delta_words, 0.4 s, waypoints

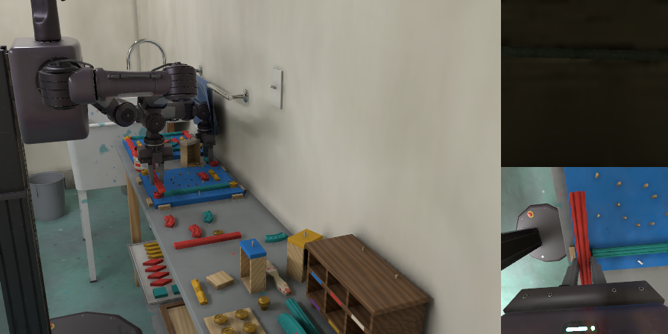R -317 638 1617, 0 100 0, 93 0 36, 21. L -175 704 2034, 5 100 1, 30 0 -95, 85. Base. Camera 719, 0 34 94, 100 0 0

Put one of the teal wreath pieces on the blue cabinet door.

R right 0 close 21 L left 1 down 3 tipaway 0 close 21 B500500500
